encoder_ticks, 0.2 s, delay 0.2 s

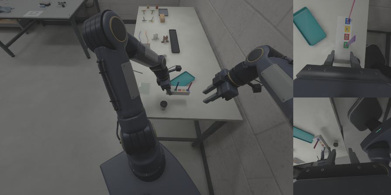R joints -41 53 7 60 3 81 -88, 398 200 270, -28 27 -92, -70 -72 0, 40. L joints 73 17 37 115 -4 32 108, 381 398 112, 34 -23 -91, -55 -84 0, 45. Torso joints 535. Camera 10 64 718, 30 49 -82, 85 -52 0
1579,2654,2127,2727,2086,2972,1050,40,2881,2238,2472,3360,2002,2410,3272,45,535

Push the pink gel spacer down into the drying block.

1580,2654,2127,2729,2086,2970,1049,40,2691,2341,2338,3196,1896,2389,3553,35,536
